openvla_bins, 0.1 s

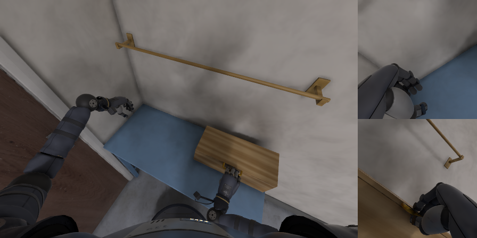R 252 257 685, 45 -25 86, 25 -89 -39, 0, tips 15 40 124, 21 52 125, 2 52 125, -13 56 122, -28 47 109. L -273 -35 735, 14 54 83, -45 78 -43, 24, tips 15 -27 124, 21 -66 125, 4 -66 126, -13 -66 122, -28 -69 109. Base. Head 0 52. Camera 836, 0 -62 -79

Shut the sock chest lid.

128 128 128 128 128 128 1 128 128 128 128 128 128 128 128 128 128 128 128 128 128 128 128 128 128 128 128 128 65 128 128 128 128 128 128 128 128 128 128 128 128 128 128 128 128 128 128 128 128
